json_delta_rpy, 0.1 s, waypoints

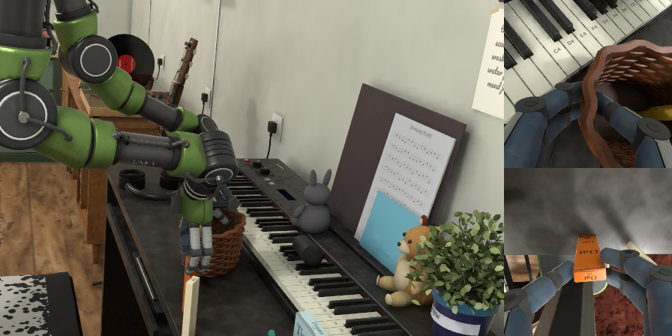R 358 -76 59, 0 -2 -100, 9 -100 2, 24, tips 0 -20 145, 12 20 146, -12 20 146. L 510 181 38, 39 -52 -76, -70 -71 12, 0, tips 0 10 145, 12 -5 147, -12 -6 147. Camera 36 -1193 603, 34 90 -29, 94 -33 10

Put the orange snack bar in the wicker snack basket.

{"right": {"position": {"x": 0.8, "y": -0.7, "z": 0.2}, "rotation": {"roll": 0.1, "pitch": -0.1, "yaw": 0.6}, "grip": 0.07, "thumb": {"thumb_x": 0.0, "thumb_y": 8.6, "thumb_z": -2.6}, "index": {"index_x": 0.0, "index_y": -6.2, "index_z": -1.7}, "middle": {"middle_x": 0.0, "middle_y": -7.9, "middle_z": -1.9}}, "left": {"position": {"x": 0.2, "y": -0.1, "z": 0.0}, "rotation": {"roll": 0.1, "pitch": 0.2, "yaw": -0.7}, "grip": 0.01, "thumb": {"thumb_x": 0.0, "thumb_y": -6.8, "thumb_z": -3.1}, "index": {"index_x": 0.0, "index_y": 4.2, "index_z": -1.5}, "middle": {"middle_x": 0.0, "middle_y": 7.4, "middle_z": -3.2}}}
